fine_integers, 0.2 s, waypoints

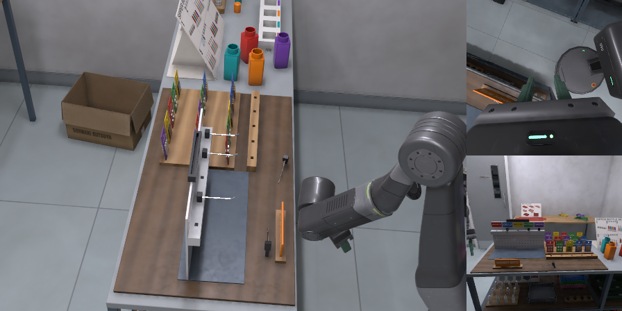R 400 -9 193, -9 -44 -89, -98 20 0, 40. Base. Camera -215 818 1375, 58 -45 -68, -58 -82 4
39996,-864,19312,17408,-21279,4186,3979,0,0,0

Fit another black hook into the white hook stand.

39992,-840,19314,17310,-21352,4168,3979,659,-2512,326
